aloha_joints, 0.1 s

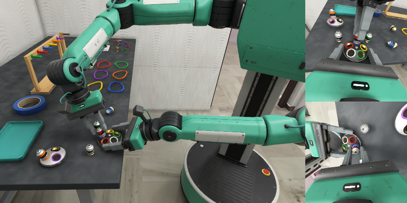R joints 84 62 -100 77 -69 77 -31, 604 -455 46, -12 32 -94, 63 -71 -32, 27. L joints 54 -19 -81 51 -127 17 -2, 589 -415 16, 32 -86 -40, -94 -35 1, 79. Torso joints 611. Camera 924 -87 471, -73 -39 -56, -50 87 4
[0.945, -0.326, -1.412, 0.889, -2.219, 0.305, -0.036, 0.72, 1.462, 1.077, -1.741, 1.338, -1.206, 1.344, -0.533, 0.24, 0.611]

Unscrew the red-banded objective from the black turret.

[0.944, -0.326, -1.411, 0.890, -2.219, 0.304, -0.036, 0.63, 1.476, 1.077, -1.764, 1.344, -1.201, 1.332, -0.037, 0.24, 0.611]
